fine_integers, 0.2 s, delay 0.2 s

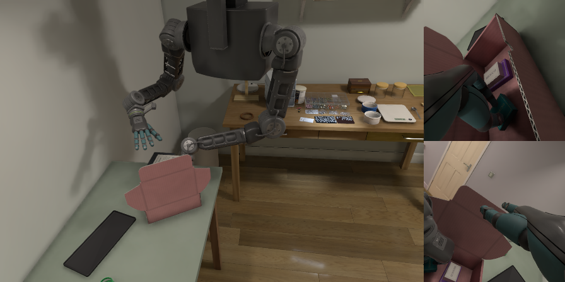R 378 -211 251, 28 29 -92, 64 65 40, 49, tips 69 87 87, 34 146 93, 6 157 98, -23 148 94. L 377 -76 31, 14 33 -93, -91 42 0, 5, tips 15 -33 124, 15 -62 125, 6 -44 74, -10 -40 66. Base. Camera 1095 532 925, -71 -43 -55, -47 88 -7
37787,-21056,25148,11111,27164,5655,4923,6877,8714,8717,3398,14607,9331,569,15666,9830,-2315,14789,9355,37687,-7633,3118,-15255,23751,2864,475,1522,-3333,12361,1528,-6248,12515,639,-4369,7397,-1000,-4021,6590,0,0,0

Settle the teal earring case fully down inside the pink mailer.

38386,-20248,25048,11079,27165,5647,4912,6860,8781,8650,3409,14618,9318,576,15725,9786,-2326,14800,9377,37723,-7644,3044,-15255,23732,2813,896,1475,-2986,12391,1476,-6520,12554,639,-4369,7497,-1000,-4021,6690,10,-1,-3
